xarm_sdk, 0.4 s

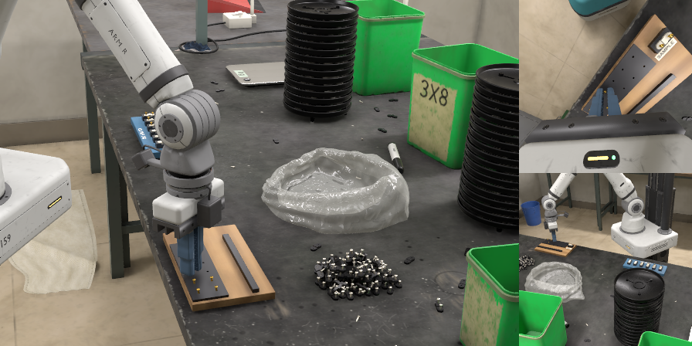R 543 -112 795, 2 0 -100, 23 97 0, 7. Camera 919 -1003 1385, -27 87 -42, 95 31 3
arm.set_servo_cartesian([543.4, -111.6, 794.9, -180.0, 1.1, 166.9])
arm.set_gripper_position(57)

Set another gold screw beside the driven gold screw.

arm.set_servo_cartesian([543.4, -111.5, 794.5, -179.8, 1.6, 166.9])
arm.set_gripper_position(34)
